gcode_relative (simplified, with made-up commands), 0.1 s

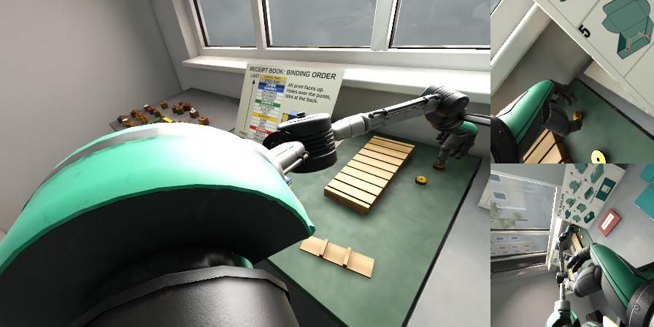R 424 -122 1137, -28 93 25, 70 38 -60, 19, tips 15 30 124, 24 64 125, 6 64 125, -10 40 66, -22 39 59. L 717 412 798, 0 2 -100, -99 -13 0, 37, tips 15 -21 124, 24 -73 126, 7 -73 125, -10 -40 66, -22 -39 59. Base. Head 73 34. Camera 111 85 1250, 13 79 -60, 94 -30 -18

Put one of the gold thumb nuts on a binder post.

T1 G91 G1 X0.0 Y0.0 Z0.0 A0.0 B0.0 C0.0 S19.0
T2 G91 G1 X-0.9 Y3.5 Z-5.2 A0.0 B0.0 C0.0 S37.2
